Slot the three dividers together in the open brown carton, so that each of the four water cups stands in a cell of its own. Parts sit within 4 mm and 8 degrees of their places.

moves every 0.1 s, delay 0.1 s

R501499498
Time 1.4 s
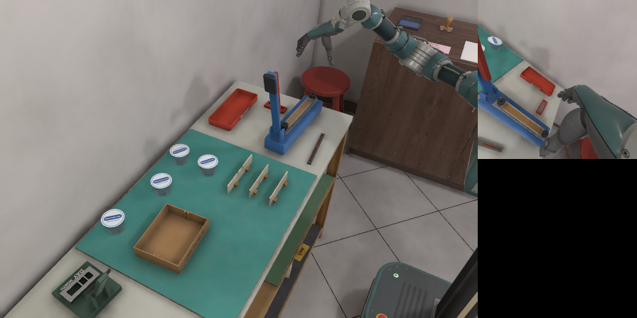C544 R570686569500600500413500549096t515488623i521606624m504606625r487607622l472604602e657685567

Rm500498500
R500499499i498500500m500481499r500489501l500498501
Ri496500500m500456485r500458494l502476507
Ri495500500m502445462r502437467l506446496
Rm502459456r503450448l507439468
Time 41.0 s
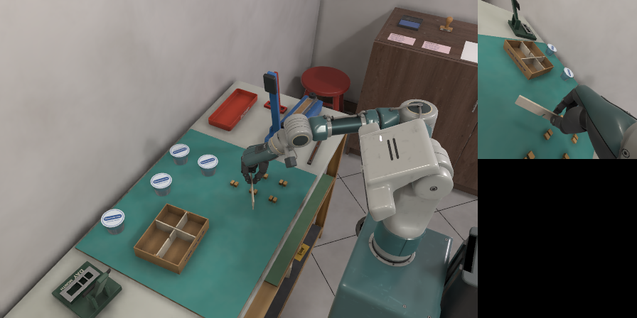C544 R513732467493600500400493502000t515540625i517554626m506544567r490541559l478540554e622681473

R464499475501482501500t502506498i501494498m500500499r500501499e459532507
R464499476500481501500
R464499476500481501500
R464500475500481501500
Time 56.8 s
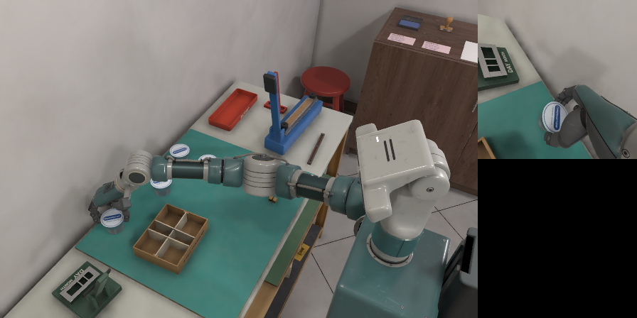C544 R413745442500600500400500503060t515508624i523584625m506582625r490540566l479539559e520698440

Rt500507500r500500497l500500497
Rt500508500i500497500m500496499
Rm500494500r500500497l501500497
Ri500496500r500500497
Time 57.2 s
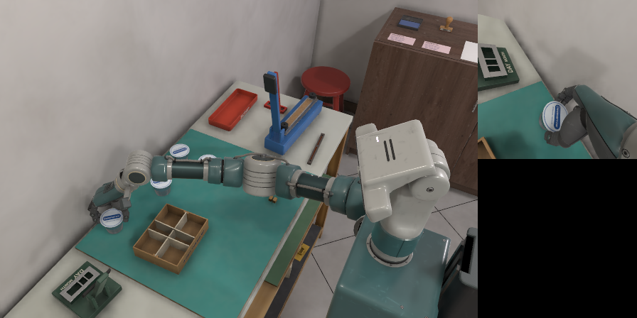C544 R413745442500600500400500503059t515510624i524586625m506584625r490540563l479539557e520698440

Rl501501498
Rr500500497l500500498
Rt500507500i500498500r500501498l500501498
R501491499
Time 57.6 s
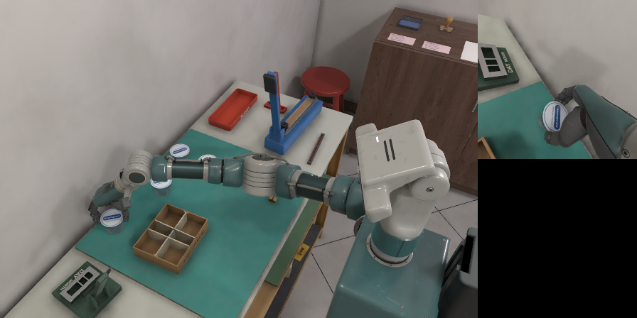C544 R413745442500600500400500503058t515510625i524584625m506582626r490540560l479540554e520698440

R501479498e498487502
R504467496500499500500r499501499l500501499
R510460494500498500500
R513466493500493500500
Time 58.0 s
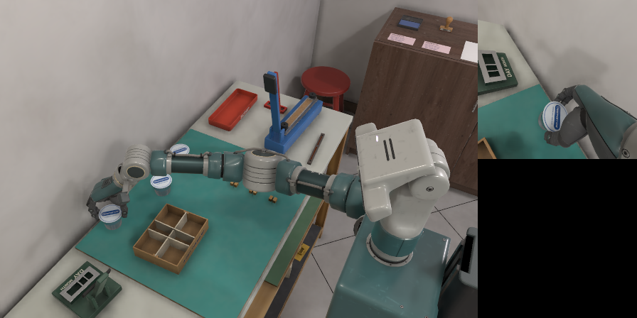C544 R413737442500600500400500503059t515510625i524584625m506582626r490541559l479541553e520694442

R513479492500486500500
R514492491499481500500
R515496491499480500500
R518498489499480500500
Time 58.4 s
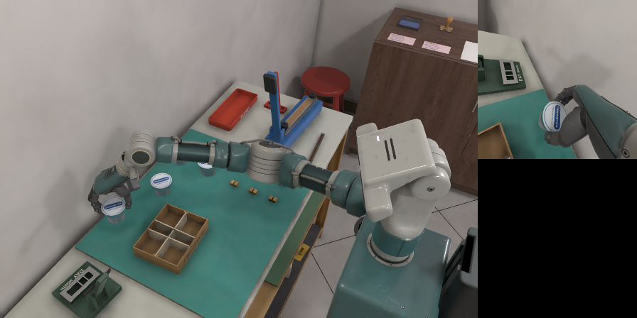C544 R419728439500600500401500485058t515510625i524584625m506582626r490541558l478541552e523692447

R519498488499480500500
R519499489499481500500
R519499489499481500500
R519500488499480500500
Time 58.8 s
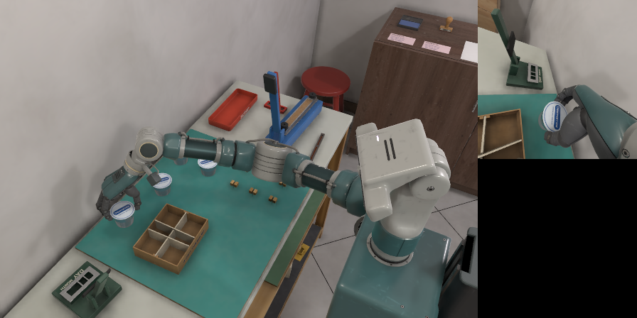C544 R426727435500600499410499457058t515510625i524584625m506582626r490541558l478541552e527695450

R519499488499480500500
R519499488500481499500
R519499489500481499500e500499501
R517499489499480500500e499498500
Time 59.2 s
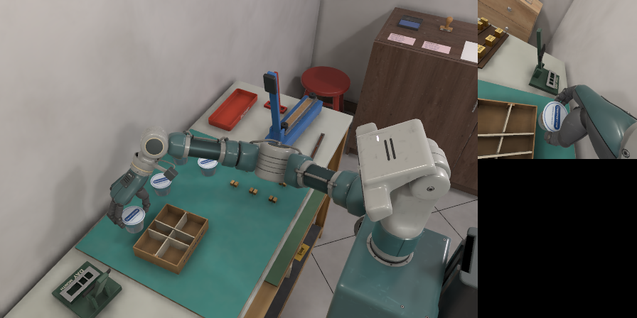C544 R434728430501600498425499434058t515510625i524584625m506582626r490541558l478541552e529697452

R516499491499480500500
R514500491499481500500
R511500492499483500500
R511502493500488499500
